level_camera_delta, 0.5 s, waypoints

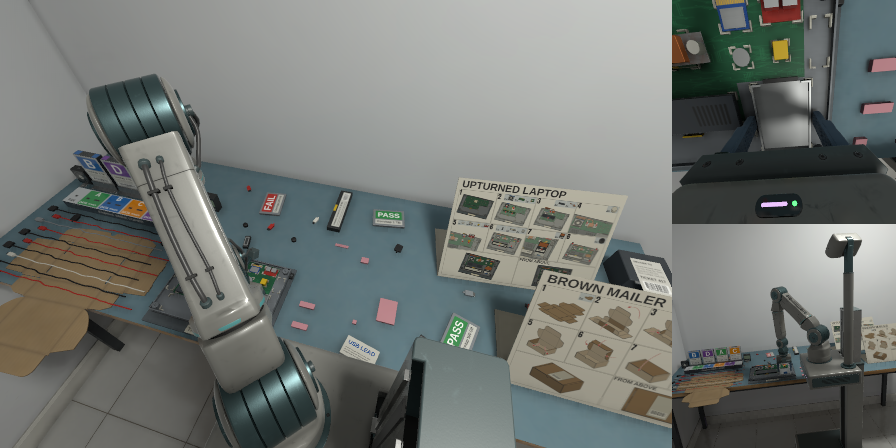R -237 783 384, 2 100 3, 96 -1 -27, 81. Base. Head -74 49. Camera 815, 0 75 66, 100 0 0

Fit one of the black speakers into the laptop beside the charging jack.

R560470510500518500500 B500500500
